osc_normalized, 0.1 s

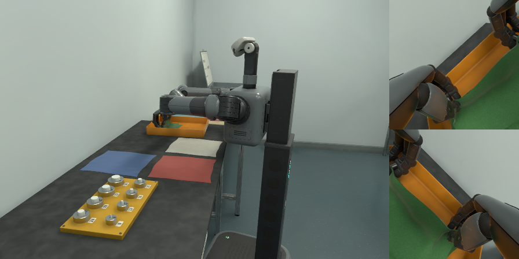R 662 -319 45, 0 0 -100, 91 42 0, 0, tips 17 42 122, 24 58 125, 6 59 124, -13 53 121. L 616 -150 45, 0 -1 -100, -99 -12 0, 0, tips 17 -43 121, 25 -58 124, 6 -58 124, -13 -54 121. Base. Camera -244 1351 523, 37 -88 -28, -92 -39 2

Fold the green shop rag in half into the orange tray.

[0.021, 0.002, -0.032, 0.000, 0.000, 0.000, 1.00, 0.000, 0.000, 0.000, 0.000, 0.000, 0.000, 0.000, 0.000, 0.000, 0.000, 0.000, 0.000, 0.016, 0.003, -0.027, 0.000, 0.000, 0.000, 1.00, 0.000, 0.000, 0.000, 0.000, 0.000, 0.000, 0.000, 0.000, 0.000, 0.000, 0.000, 0.000, 0.000, 0.000, 0.000]
